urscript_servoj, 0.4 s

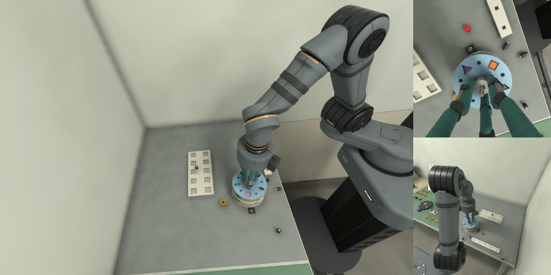R joints 39 -58 20 117 -14 50 -101, 484 4 92, 1 -1 -100, -95 -30 -1, 28. Torso joints 747. Base. Camera 597 338 711, 3 -67 -74, -100 5 -9
servoj([0.6741, -1.0091, 0.3491, 2.0356, -0.2452, 0.8748, -1.7586])
rq_move(200)
set_torso([0.747])
set_base([0.000, 0.000, 0.0000])

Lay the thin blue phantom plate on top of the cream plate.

servoj([0.6741, -1.0083, 0.3515, 2.0365, -0.2431, 0.8717, -1.7507])
rq_move(170)
set_base([0.000, 0.000, -0.0001])
